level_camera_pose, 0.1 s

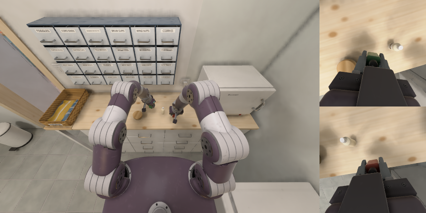R 116 700 480, 1 94 34, 100 -1 -1, 36. L -71 705 571, 15 94 31, 90 0 -44, 36. Base. Head 0 52. Camera 825, 0 78 62, 100 0 0
R529675370501594534600499499036 L482676393515594531590500456036 B500500500 E500500

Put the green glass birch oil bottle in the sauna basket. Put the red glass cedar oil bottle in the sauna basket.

R532674371501594534600499499032 L482675390511594531594500466033
